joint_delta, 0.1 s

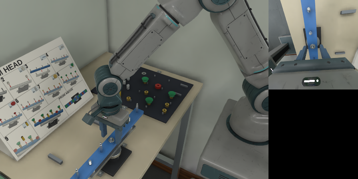R joints -30 31 10 108 -8 42 -45, 445 298 108, 0 -1 -100, 100 -1 0, 46. Torso joints 565. Base. Camera 97 760 738, 40 -69 -60, -86 -51 2

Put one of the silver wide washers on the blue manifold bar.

R533461497482518556491500 B500500500
